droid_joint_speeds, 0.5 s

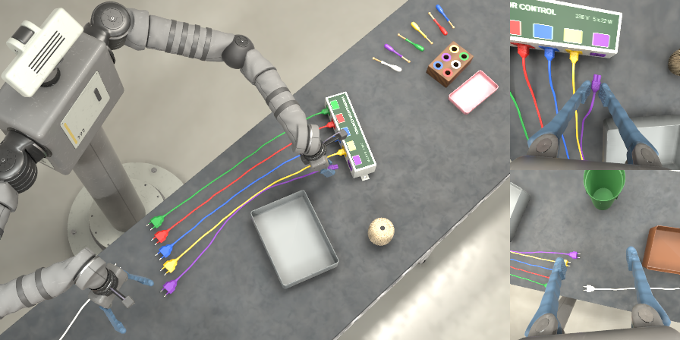R joints 91 81 -80 127 115 -103 78, 461 -380 244, 34 0 -94, 0 -100 0, 124. L joints 69 28 -70 64 84 -100 107, 720 273 62, 26 17 -95, 67 -74 5, 16. Camera 974 -544 2145, -20 32 -93, 88 47 -3

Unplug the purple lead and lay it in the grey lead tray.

[0.00, 0.00, 0.00, 0.00, 0.00, 0.00, 0.00, 0.00, 0.24, 0.21, -0.08, 0.90, 0.37, -0.47, 0.34, 0.94]
